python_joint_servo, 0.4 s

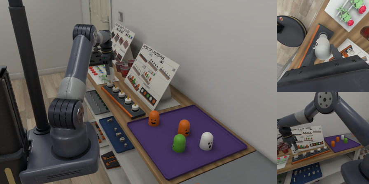R joints -66 56 44 -6 81 96, 327 548 138, 9 -6 -99, 48 88 -1, 51. Torso joints 518. Base. Camera 108 -792 738, 26 84 -48, 96 -28 2
arm.servo_j([-1.156, 0.980, 0.770, -0.106, 1.409, 1.672])
arm.gripper.move(0.051)
torso.move(0.518)
base.move(0.000, 0.000, 0.000)

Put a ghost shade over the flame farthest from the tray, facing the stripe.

arm.servo_j([-1.167, 1.005, 0.747, -0.104, 1.405, 1.682])
arm.gripper.move(0.048)
